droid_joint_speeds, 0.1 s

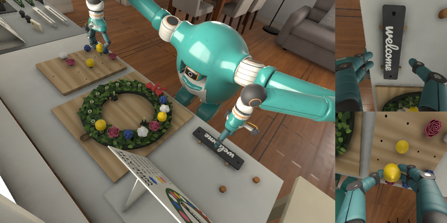R joints 112 114 -65 116 -69 95 -78, 412 -409 892, 0 1 -100, 34 -94 0, 27, tips 0 -22 144, 12 22 146, -12 22 146. L joints 139 114 -93 141 -72 89 55, 339 319 844, -1 0 -100, 100 2 -1, 80, tips 0 49 146, 12 -48 147, -12 -48 147. Torso joints 295. Base. Camera 855 368 1413, -57 -37 -74, -68 71 16

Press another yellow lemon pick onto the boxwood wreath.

[0.19, -0.80, 0.29, -0.37, -0.03, 0.43, -0.17, 0.90, 0.000, 0.000, 0.000, 0.000, 0.000, 0.000, 0.000, 0.000, 0.000, 0.00, 0.00, 0.00, 0.00, 0.00, 0.00, 0.00, 0.37, 0.000, 0.000, 0.000, 0.000, 0.000, 0.000, 0.000, 0.000, 0.000, 0.000, 0.000, 0.000, 0.00]
